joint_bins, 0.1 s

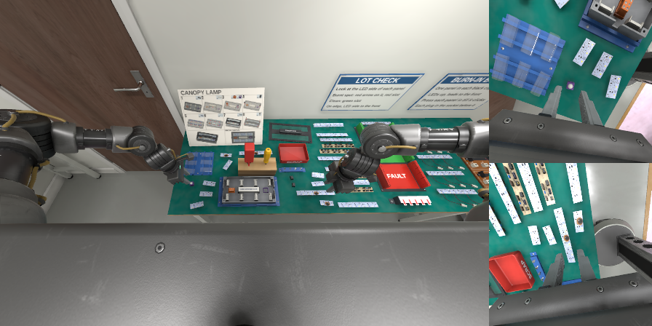R joints 79 55 -116 123 -62 -24 63, 355 -351 142, 0 0 -100, -100 0 0, 26. L joints 73 44 -116 106 -46 -18 -115, 421 266 83, 3 -17 -98, -98 -18 0, 34. Torso joints 864. Base. Camera 115 0 782, 48 0 -88, 0 -100 0

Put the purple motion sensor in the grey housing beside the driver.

128 128 128 128 128 128 128 60 123 126 128 122 132 128 124 79 128 128 128 128
